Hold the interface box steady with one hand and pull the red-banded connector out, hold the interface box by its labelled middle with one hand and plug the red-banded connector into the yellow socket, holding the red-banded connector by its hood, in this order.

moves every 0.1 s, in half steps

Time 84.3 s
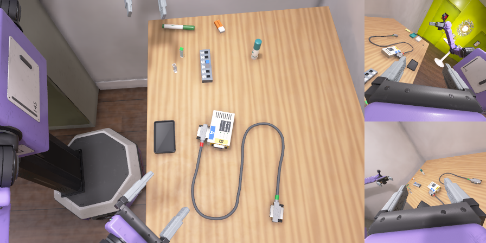C568 R480653272559525577568536436094e376681217 L459666404514519403409463480094e377619463

R500500500500500500478 L500500500500500500494
R500506506499502501500 L506504494
R502514513496504501500 L514512486503498500500
R503534528493506501500 L531526466506494500500
R505554544489510503500 L549542447511488500500
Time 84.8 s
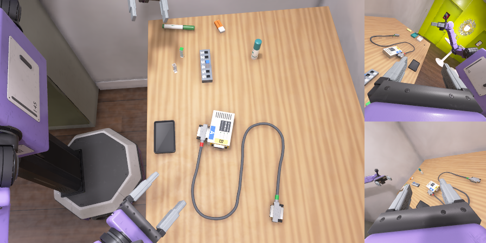C568 R481657275560528575566534434072e376681217 L462669400515520403410463478088e379619461

R505572558486514506500 L564556431514484500500
R508580566483518506500 L573564423516484498500
R509582568482518507500 L577566419516482498500
R512582568480518506500 L578568417516482498500
R516584566480518506500 L578566417516482498500
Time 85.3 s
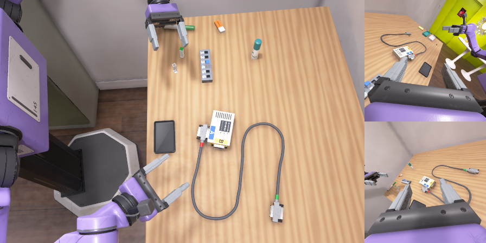C568 R483674289567540562556528422072e375678216 L478683384526531409413467464088e393620452

R522584566480518506500 L577568419517482500500
R522584566483518506500 L577566419517480500500
R522584566483516506500 L577568419518480498500
R518582568483516506500 L578566417517482497500
R512580568483516506500 L577566419516482498500
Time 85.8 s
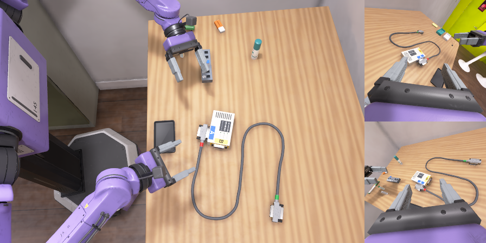C568 R487693303572551548544519412072e389666214 L495697366537541417418473450088e408626438

R505580569483518506500 L578566420516482498500
R497580569480518506500 L578566420516480498500
R489580571480518506500e644402576 L578566420516480498500
R487578571480518506500 L578566420516480498500
R485578569483518506500 L577566421516482498500
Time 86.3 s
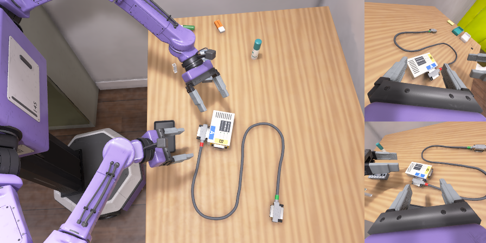C568 R486710318575560530531508405072e418645226 L512712348547550428425480437088e419637418

R488576567483518506500 L573564423516482498500
R491564558486514506500 L561552434514484497500
R493548544489510503500 L546536450511488497500
R496526527493506501500 L528518469507492499500
R497512511 L514506483
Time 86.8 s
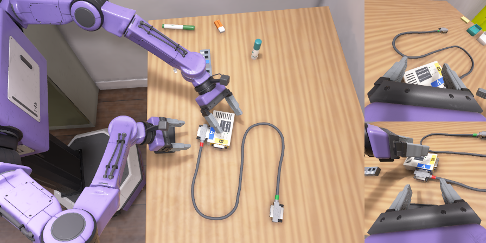C568 R485721328575564517523500403072e437641247 L522721337553556436431486429088e422652397

hold
hold
hold
L500502500
L503512497
L506524494
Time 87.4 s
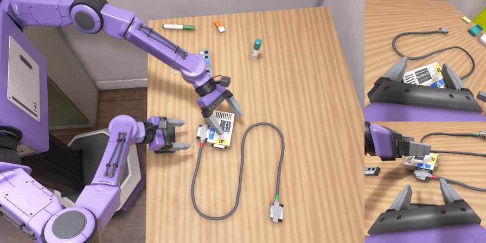C568 R485722328575564517523500403072e438641248 L523721336554556437431486429088e422653395

L508534491
L507534493
L496526499500504500500
R499500501 L483512506501512501500
L468502513503522503500
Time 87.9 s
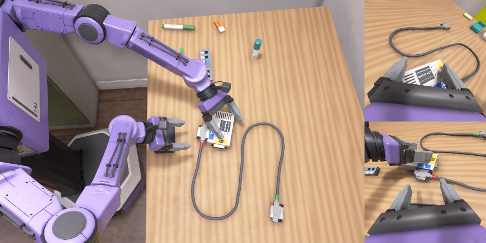C568 R485722328575564517523500403072e438641248 L523727335552556436429486431088e421661394

L456500519504532504500
L451502522504538504500
L449502523504540504500
L449502523507540504500
L449502523507540504500
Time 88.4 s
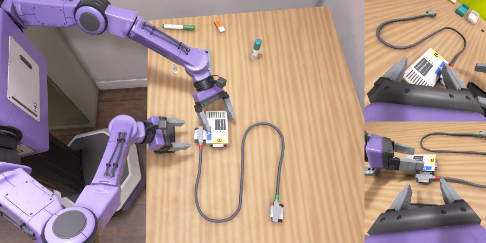C568 R485722328575564517523500403072e438641248 L513727340533559426414487451088e422658399

L451502525507540504500
L454500525506540503500
L459500522506534503500
L469500514503526503500
L480500509503516503500
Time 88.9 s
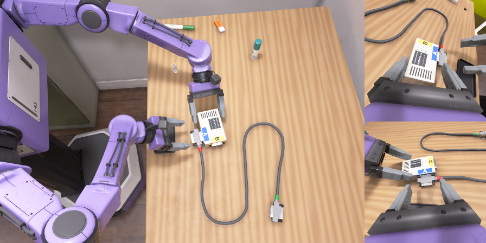C568 R485722328575564517523500403072e438641248 L504728345511563423404487475088e422659402

hold
hold
L499500499500500500500
hold
hold
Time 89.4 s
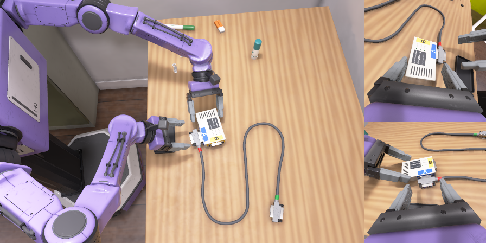C568 R485722328575564517523500403072e438641248 L503728345509564424403486478088e422660402

R506506500500500500496 L503500494500500497500
R511514500 L506502489501500493500
R520526500500498500500 L511504477503498486500
R527534501 L514506472504498482500
R528538503 L514506472504498482500
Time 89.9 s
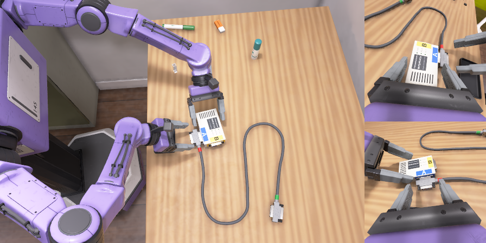C568 R489726328575564518523500403068e439643249 L505729341514564425403495477088e422659400

R524536504 L511506477504498484495
R521530504 L508504489
R517524505 L506500494501498496494
R513514504 L501500499
R509510503 L500500500500500500500
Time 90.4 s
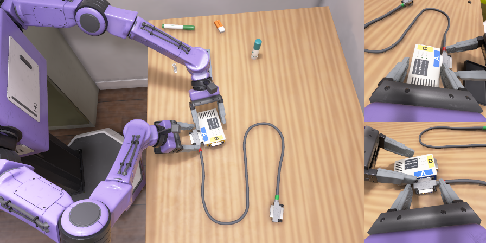C568 R493732329575564518524500403068e441647252 L506729339518564426403500476080e422659399

L500500500
hold
hold
L500500500500500500460
L500500500500500500460
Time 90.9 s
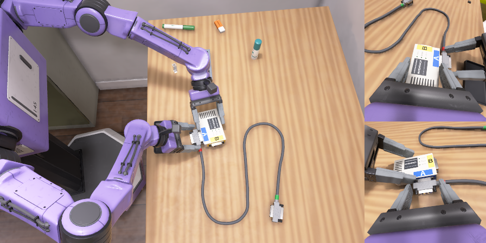C568 R493732329575564518523500403068e442647253 L506729339518564426403500476074e422659399

L500500500500500500490
L500500500500500500490
L500500500500500500490
hold
R500500500500500500460
R500500500500500500460
R501500499500500500490
R501500499500500500490
R501500499500500500490
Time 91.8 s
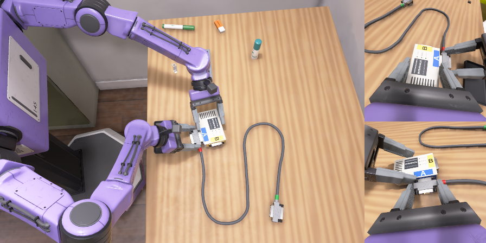C568 R493732329575564518524500403059e442647252 L506729339518564426403500476074e422659398

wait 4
R496498499500498500500 L501500501500498500500
R494498497500496500500 L504502501
R490498496500494500500
R487498496500492500500 L506502503
R486498497500498500500
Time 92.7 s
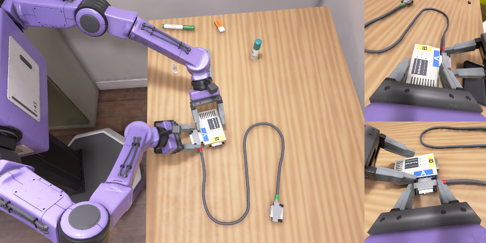C568 R493732329574564520526500404059e441647251 L506729339518564426403499476074e422659398

R486498497499506501500
R483498497499512501500
R482498499500512503500
R479498496
R477498495500500503500 L507502504
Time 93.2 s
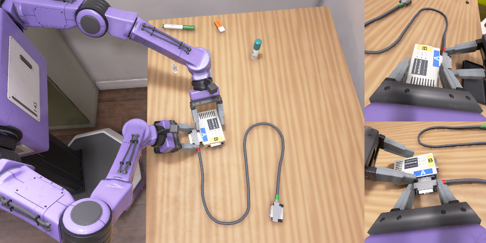C568 R492732329575564516521500402059e442647253 L506729338516564425402499478074e422660398

R473498493499494501500
R474498492 L506502503
R484498493500492500500 L499502499500500500500
R490500490500488500500
R498498482500476500500
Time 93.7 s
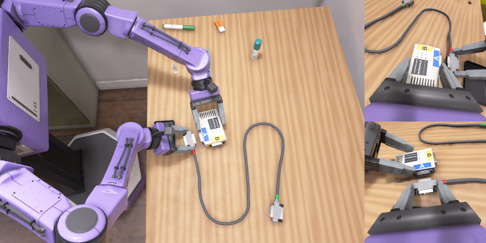C568 R487732327574564520526500403059e440647249 L506729339519564426403500476074e422659399

R505496474500464500500
R512494470500456500500
R514496469500454500500
R518494470501454499500
R521496470500452500500
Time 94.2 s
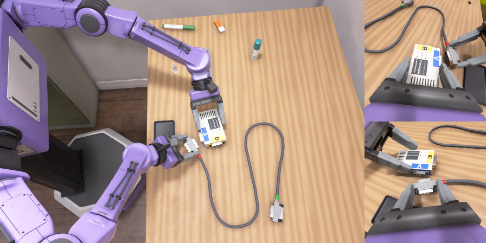C568 R489731321565564540553500415059e429647235 L506729339518564425403500476074e422659399

R524496473500452500500
R525496474500452500500
R527496478500452500500
R528498480500452500500 L500502500
R531498483500452500500
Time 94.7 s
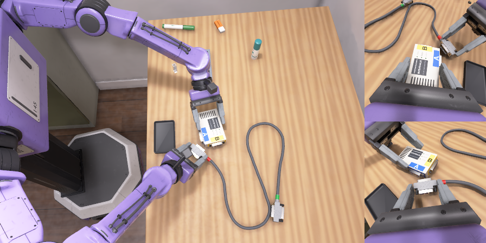C568 R495730316547564561579500439059e426642233 L506729339518564426403500476074e422659399

R531500483500452500500
R532500487500452500500
R531502488500452500500 L499502499
R532502493500452500500
R532504495500452500500
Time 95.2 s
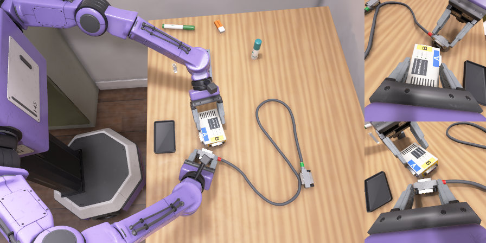C568 R502730313523564573595500469059e433642240 L506729339518564426403500476074e422659399

R533504498499452499500
R533504501500452500500
R534504502500452500500
R533506504500454500500
R530506507501454499500
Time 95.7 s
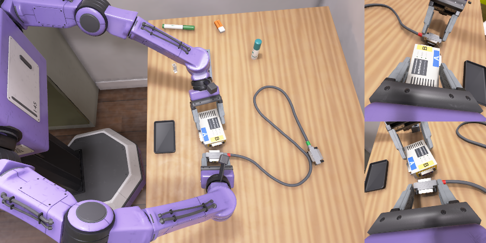C568 R509731313496564577600501504059e443651254 L506729339519564426403500476074e422659399

R526506511501458499500
R516504515500470500500
R507502515
hold
hold
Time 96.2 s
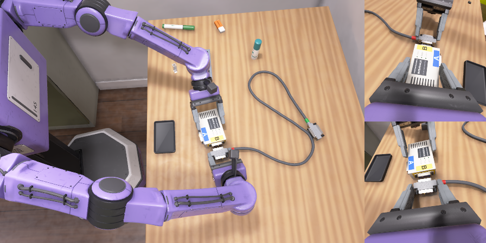C568 R513732315482564574597500524059e447661267 L506729339518564426403500476074e422659399

hold
hold
R500498506500498500500
R499498510499496499500
R497498514
R496500513
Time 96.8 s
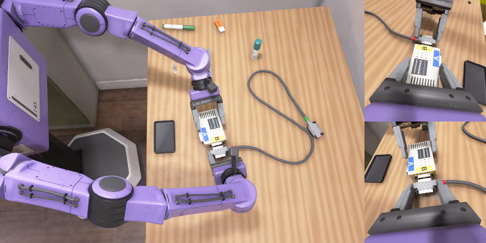C568 R513732317481565574597500525059e448661268 L506729339518564425403500476074e422659399

R495500514 L500502497
R496500516 L500502494
R495502520 L501502490
R493502524 L501502487
R492504528 L503502486
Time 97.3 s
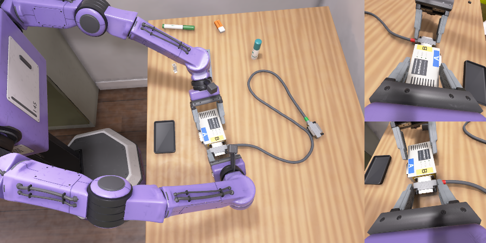C568 R512732318482566573597500524059e448659268 L506729339518564426403500476074e422659398

R492504531504496501500 L503502483
R492504531
R492504528 L504504482
hold
L503502483
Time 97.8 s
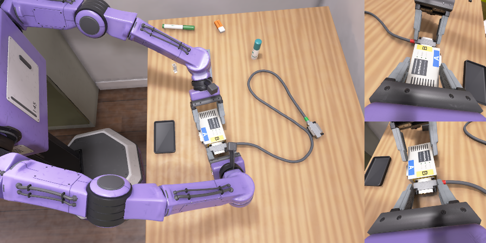C568 R512732320482566573597499524059e448659268 L506729339518566427403500477075e422660398

R495504517 L501502487
R497502506 L499500493
R499500499 L500500497
R500500494 L499500501
hold
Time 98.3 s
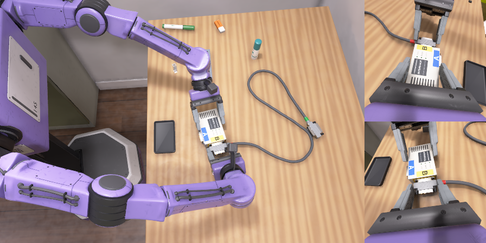C568 R512732320481564574597500525059e448660268 L506729339518565426403500476074e422659398

hold
hold
L500500500500500500500
hold
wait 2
L500500500
